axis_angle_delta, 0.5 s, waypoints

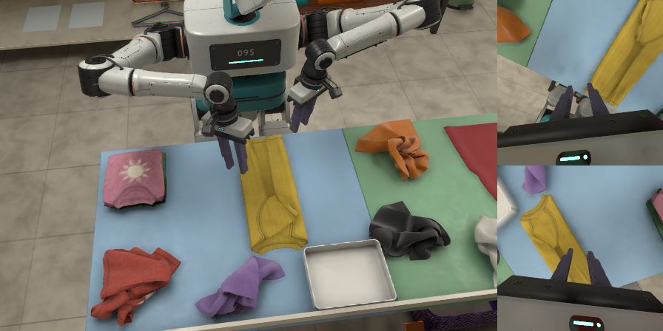R 435 -61 98, 18 12 -98, -61 -76 -21, 36. L 299 140 91, 0 -12 -99, 63 -77 10, 36. Base. Camera 1194 -113 1115, -60 7 -80, 12 99 -1

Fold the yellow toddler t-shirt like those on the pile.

right position: -9.6 0.7 -1.3; rotation: 0.25 0.33 -0.91 32.4
left position: -0.5 -2.5 -1.0; rotation: -0.14 0.15 0.98 31.6
base: 0.0 0.0 0.0
